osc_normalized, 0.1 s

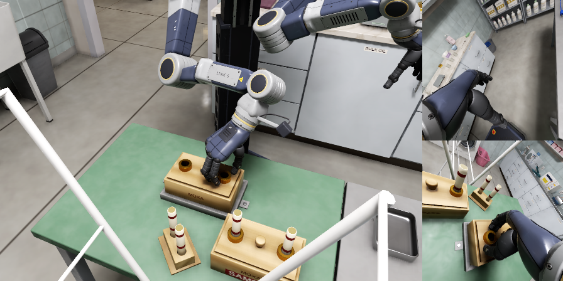R 557 -169 91, 0 0 -100, 40 -92 0, 41, tips 15 19 124, 24 74 125, 6 75 126, -10 41 61, -22 40 55. L 448 316 255, 4 -2 -100, 20 -98 3, 96, tips 15 12 123, 21 -106 124, 4 -106 125, -13 -107 122, -28 -104 102. Base. Camera 1086 -282 682, -74 11 -66, 14 99 1

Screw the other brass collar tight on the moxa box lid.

[0.002, 0.001, 0.004, -0.001, 0.002, 0.239, 0.14, 0.000, 0.000, 0.000, 0.000, 0.000, 0.000, 0.000, 0.000, 0.000, 0.000, 0.000, 0.000, 0.001, -0.001, 0.007, 0.000, 0.000, 0.000, 0.000, 0.000, 0.000, -1.00, 0.000, 0.000, 0.000, 0.000, 0.000, 0.000, 0.000, 0.000, 0.000, 0.000, 0.000, 0.000, 0.000, 0.000, 0.000, 0.000, 0.000, 0.000]
